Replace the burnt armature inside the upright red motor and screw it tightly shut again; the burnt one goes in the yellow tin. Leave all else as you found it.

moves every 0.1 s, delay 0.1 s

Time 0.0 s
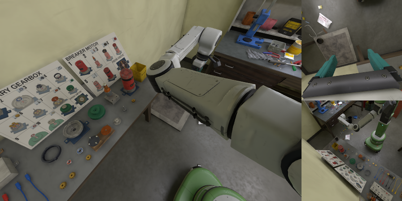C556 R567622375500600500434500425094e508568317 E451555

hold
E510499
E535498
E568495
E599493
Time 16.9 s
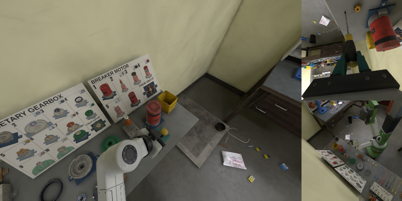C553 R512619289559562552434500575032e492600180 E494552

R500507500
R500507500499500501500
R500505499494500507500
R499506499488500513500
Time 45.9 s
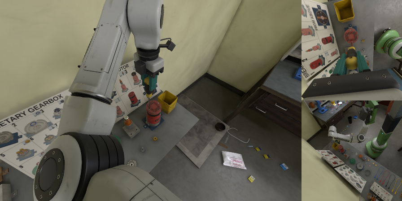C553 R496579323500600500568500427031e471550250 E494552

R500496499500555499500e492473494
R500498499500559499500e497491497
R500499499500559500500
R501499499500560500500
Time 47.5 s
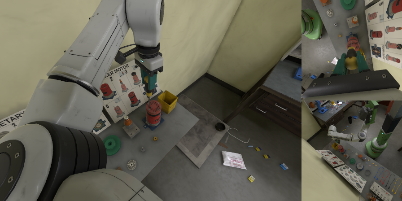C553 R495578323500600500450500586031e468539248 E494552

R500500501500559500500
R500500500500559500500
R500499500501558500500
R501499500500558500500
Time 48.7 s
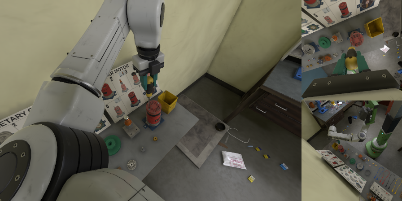C553 R495581323500600500584500555031e468540248 E494552

R500504499500455499500e499501498
R500502499500443500500e500504499
R500502500500439500500
R500502500500438500500
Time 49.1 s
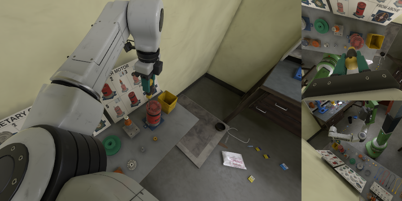C553 R495581323500600500535500594031e467540247 E494552

R500502499500438500500e502509501
R500502499500438500500
R500502499500438499500e502506502
R500502500500438499500
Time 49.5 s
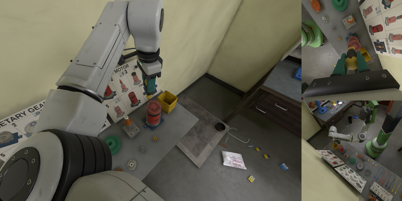C553 R495581323500600501449499586031e468544248 E494552

R500502500500438499500
R501501500499438500500
R501501500500438500500e503509502
R501501499500438499500
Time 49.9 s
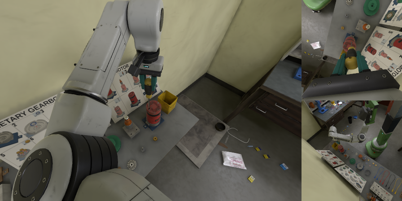C553 R495581323499600500401499514031e469547248 E494552

R500501500500438499500
R501501500500438499500e504510502
R501501500500438500500
R501501500500440499500e502505501
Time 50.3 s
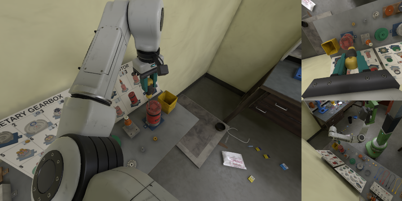C553 R495581323499600500436500423031e471552250 E494552

R501501501500442499500e500500500
R500501500500443499500e497494498
R501501500501442500500e498497498
R500501500501441500500e498497498
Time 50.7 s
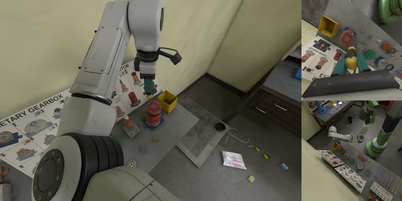C553 R495581323500600500503500400031e471551250 E494552

R500501501500441500500e499498499
R500498501500454499500e498495499
R501492501500476500500e496487498
R501488500501506500500e492472496
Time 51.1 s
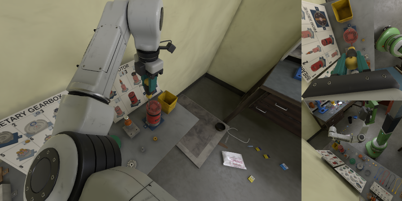C553 R496580323500600500570500428031e470547249 E494552

R500490499501535500500e493472497
R499495499500552500500e496485497
R500498500500557499500e500497501
R500499499500558500500
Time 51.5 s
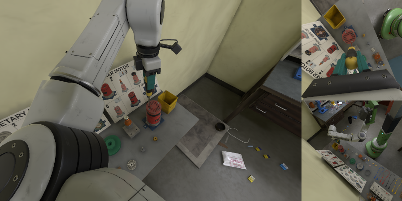C553 R495578323500600500513500401031e468540248 E494552

R500500499500558500500
R500500499500559500500
R500499499500560500500
R500499499500560500500
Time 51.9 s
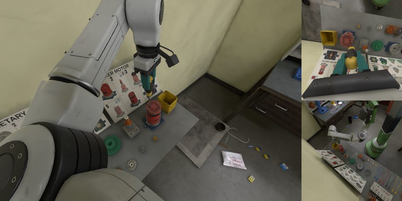C553 R495578323501600500442500419031e468540248 E494552

R500499499500560500500
R500500500500559500500
R500499500500558500500e501503501
R500499500500558500500
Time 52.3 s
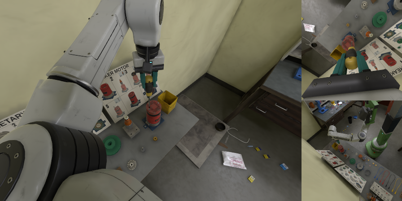C553 R495578323500600500400500502031e468540248 E494552

R500499500501559500500
R500500500501559500500
R500500500500558500500
R500499500500558501500
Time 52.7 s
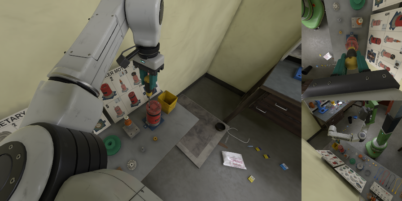C553 R495578323500600500436500577031e468540248 E494552

R500499500501559500500e500501500
R500499500500561500500
R500500500500560500500e501503501
R500499500500559500500
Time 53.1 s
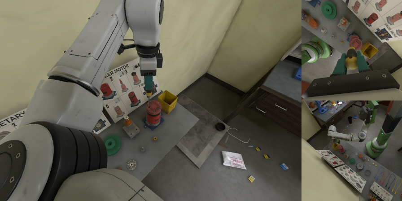C553 R495578323500600500518500598031e468540248 E494552

R500500500500559500500
R500499501500559500500
R501499501500544500500
R501499500501520500500
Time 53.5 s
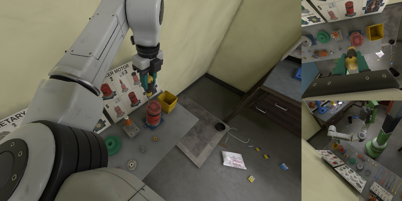C553 R495578323500600500579500561031e468539248 E494552

R500500499501505500500
hold
R500499500
R501501500
R501505499
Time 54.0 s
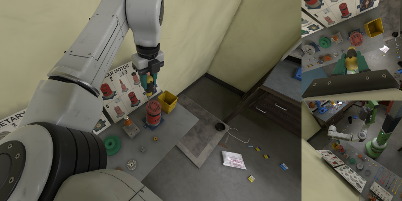C553 R495578323500600501585500553031e468540248 E494552

R500509499e499502498
R500509499
R500506499499485500500e500500500
R500503499499462500500e500499500
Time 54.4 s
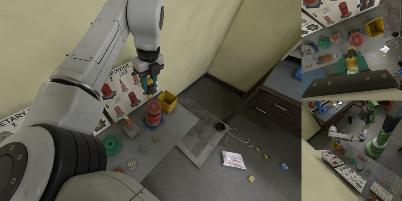C553 R495581323500600500583500555031e467540247 E494552

R499502499500446499500
R499502499500440500500e501505501
R500502499499439500500
R500502499499438500500e502506502
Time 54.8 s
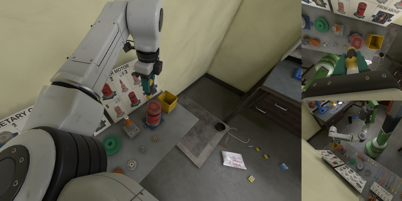C553 R495581323500600501522499598031e468542247 E494552

R500502499499438500500
R500502499499438500500
R500502499499438500500e502508501
R500502499500438500500
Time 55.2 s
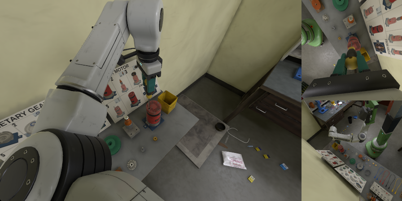C553 R495581323500600500437500578031e468545248 E494552

R501502500499438500500
R501502500499438500500e503508502
R501502500500438499500
R500502500500438499500
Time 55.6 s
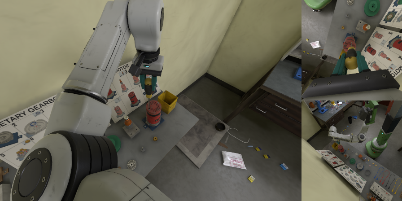C553 R495581323499600500401499511031e469547249 E494552

R501502500500438499500e504511502
R501502500500438500500
R501502500500439500500
R501502501500441499500e502506501
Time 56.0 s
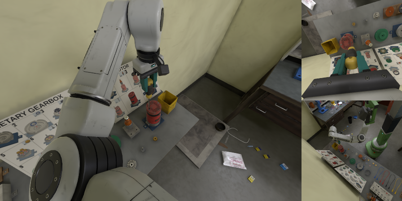C553 R495581323500600500429500429031e471551249 E494552

R500502501500443499500e499499499
R500502500500442499500e496493497
R501502500500441500500
R500502500500440500500e502506500
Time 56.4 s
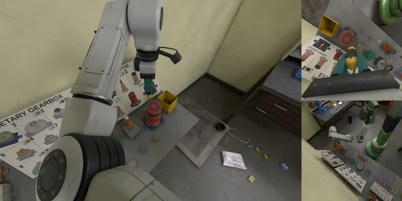C553 R495581323500600500516500401031e471551250 E494552

R500502501500446500500
R500502500500467500500
hold
hold
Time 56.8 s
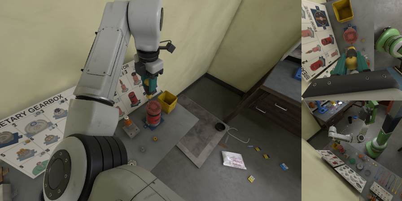C553 R495581323500600500570500428031e472553250 E494552

R500495500e496491498
R500489500500504500500e492478497
R501489501501523500500e488463494
R502495501500543499500e490465494
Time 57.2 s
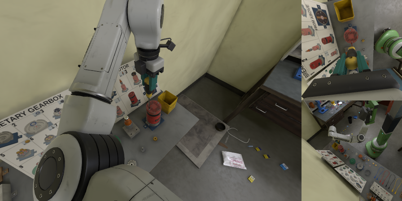C553 R496578323500600500566500425031e469544249 E494552

R503499501500554499500e496481498
R504500502500557500500
R505499504500557500500
R506499505500557500500
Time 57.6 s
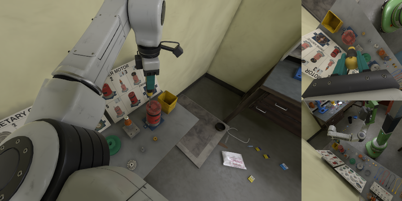C553 R497579324500600500504500400031e468540249 E494552

R507500506500556500500e505502508
R508500506500556500500e505501508
R508500507500557500500e505503507
R508500507500557500500e505501507
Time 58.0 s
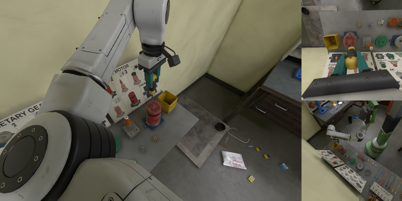C553 R500578327500600500429500429031e470539252 E494552

R509500507500557500500e505497508
R508500507500557500500e505499507
R507500507501556500500
R508500507501556500500
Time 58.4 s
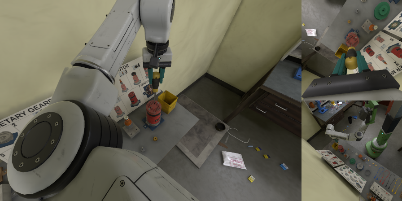C553 R503579330500600500401500515031e473540256 E494552

R507499507500557500500
R507499506500557500500
R506500505500557500500
R505500504501557500500
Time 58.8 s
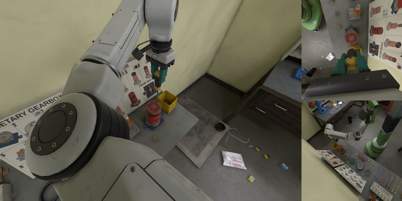C553 R506579333500600500444500583031e475539259 E494552

R503500503501557500500
R502500502500557500500
R501499501500557500500
R501499501500556500500e501501501
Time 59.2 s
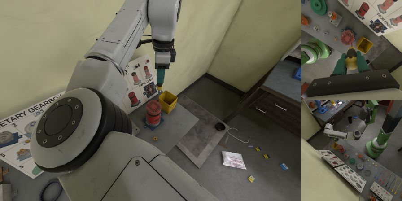C553 R507579334500600500514500599031e476538260 E494552

R500499500500556500500
R501500500500557500500
R500499500500557500500
R500499500500553500500
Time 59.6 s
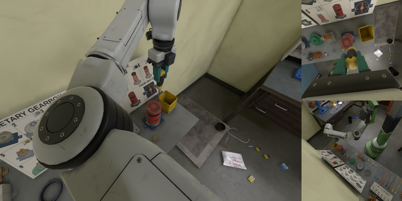C553 R508579334500600500582500557031e476538260 E494552

R500499500500534500500
hold
hold
R501500500500500500500
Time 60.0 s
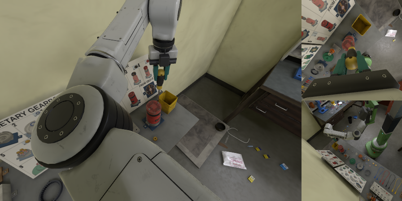C553 R508579334500600500599500510031e476537260 E494552

hold
R501503499
R501506499
R500509499
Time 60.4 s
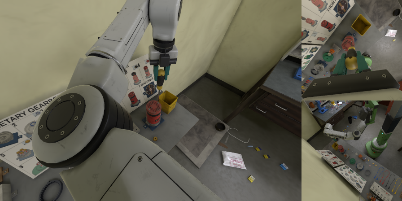C553 R508579334500600500600500510031e476538260 E494552

R500509499500496500500e498501497
R500505500501476500500e498501497
R500503500500453500500e499498499
R500503500500441500500
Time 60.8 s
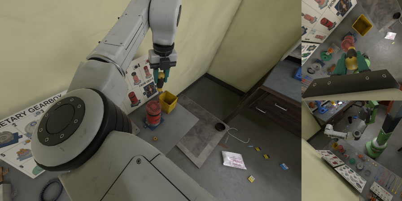C553 R508582334500600500597500523031e476539260 E494552

R500503499500438500500
R499502499500438500500e500506499
R500502500500438500500
R500502500500438500500
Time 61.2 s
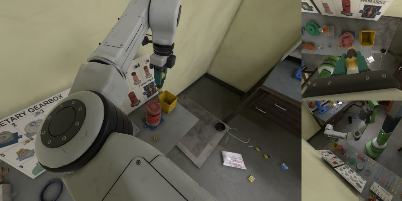C553 R508582334500600500534500594031e476540260 E494552

R500502499500438500500e501506500
R500502499500438500500
R500502499500438500500
R500502500499438500500e502506501
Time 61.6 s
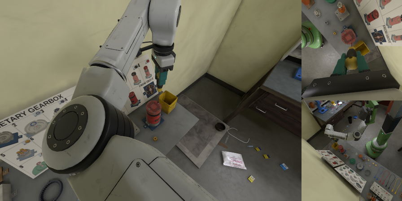C553 R508582334500600501448499585031e476543260 E494552

R500502500499438499500
R501502499500438500500
R501502499500438500500
R501502500500438499500e503509501
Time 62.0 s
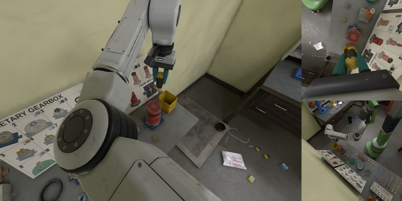C553 R508582334499600501401499512031e478546260 E494552

R500502500500438499500
R501502500500438499500
R501502500500438499500e504510502
R501502500500438499500
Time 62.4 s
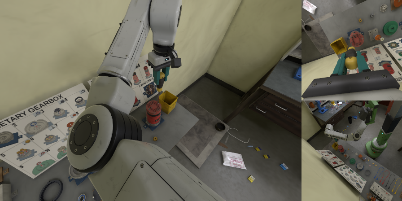C553 R508582334499600500421500438031e479549261 E494552

R501502500500438499500
R501502501500438499500e505511502
R500502501500438499500
R500502501500438499500e504510500
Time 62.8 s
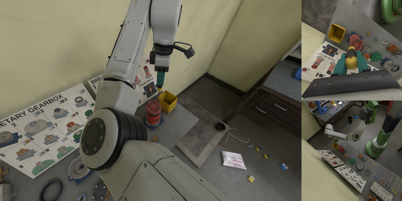C553 R508582334500600500511500401031e481553262 E494552

R501501501501442500500e502505500
R501496500501463500500
R500490500501490500500e494485499
R500488500501523499500e485464495
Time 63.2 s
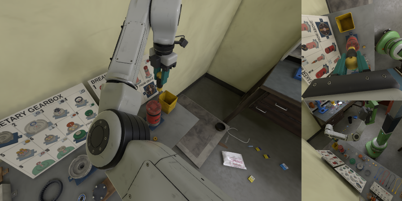C553 R508581334500600500569500428031e481552262 E494552

R500492499500547499500e482452492
R500497499500558500500e489465495
R500499499500561500500
R500499499500561500500
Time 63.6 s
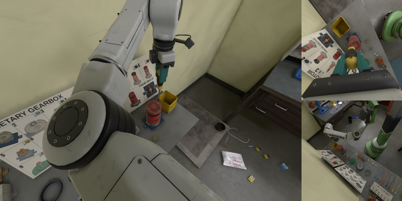C553 R508579334500600500509500400031e476539260 E494552

R500499499500559500500
R500499499500558500500
R500500500500558500500
R500500500500558500500
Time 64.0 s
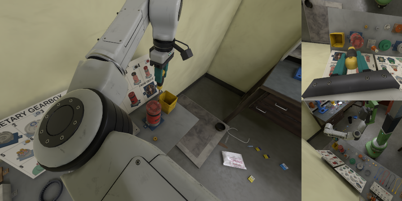C553 R508579334500600500438500421031e476539260 E494552

R500499500500559500500
R500499499500560500500
R500499499500560501500
R499500500500560501500
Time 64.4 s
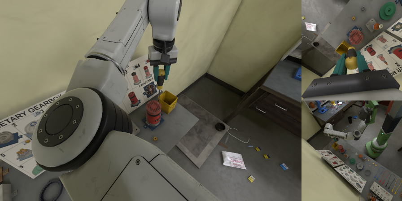C553 R508579334501600500400501506031e476538260 E494552

R499499500500559500500
R500499500500559500500
R500499500500559500500e501503501
R500500500500558500500
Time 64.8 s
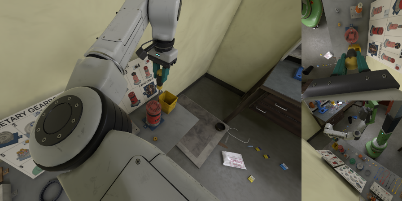C553 R508579334500600500440500580031e476538260 E494552

R500500500500558500500
R500499501501559500500
R500499501500560500500
R500499500500560500500
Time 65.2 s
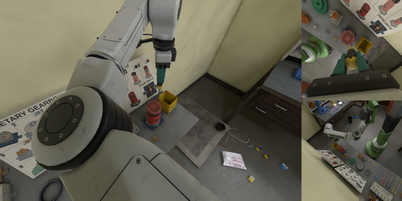C553 R507579334500600500521500598031e476538260 E494552

R501499500500560500500e500503499
R501500500500550500500
R501500500500528500500
hold
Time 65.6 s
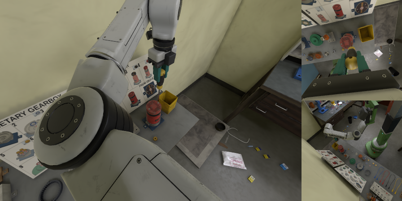C553 R508579334500600500580500560031e476538260 E494552

hold
R500499500500500500500
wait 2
R500503499
R500507499e498500497
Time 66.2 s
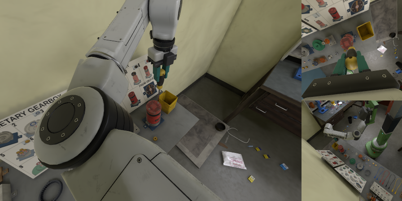C553 R508579334500600500585500553031e476538260 E494552

R500510499e498498498
R500508499500496500500e499500499
R500505499500476500500e499503498
R499502499500453500500e499502498
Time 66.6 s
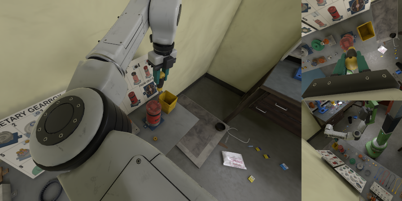C553 R508582334500600500584500555031e475538260 E494552

R500502499500441500500
R500502499500438500500e500505499
R500502499500438500500
R499502500499438499500e501506500
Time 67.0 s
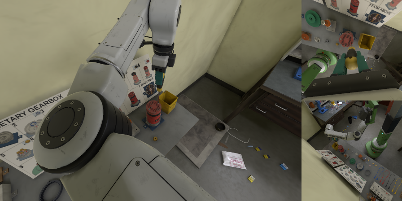C553 R508582334500600501511499599031e475540259 E494552

R500502500499438500500
R501502499499438500500
R501502499500438500500e501507500
R500502499500438500500
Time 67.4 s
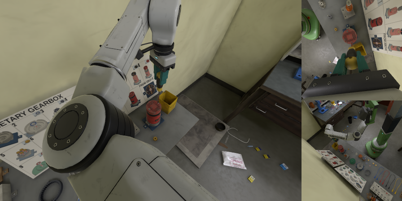C553 R508582334500600500438500578031e476542260 E494552

R500502500500438500500
R501502500499438500500e503508501
R501502500500438499500
R500502500500438499500
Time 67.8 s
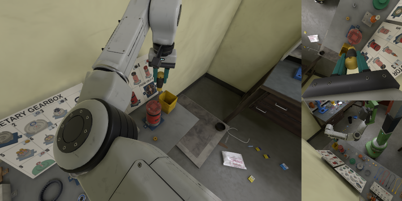C553 R508582334500600500401500489031e477545260 E494552

R500502500500438499500e503510501
R501502500500438499500
R501502500500438500500e503508501
R501502501500438500500
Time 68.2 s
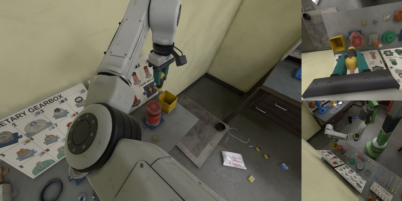C553 R508582334500600500437500422031e478548261 E494552

R500502501500437499500
R500502500500438499500e505513501
R500502500501438499500
R501501500501442500500e504510501
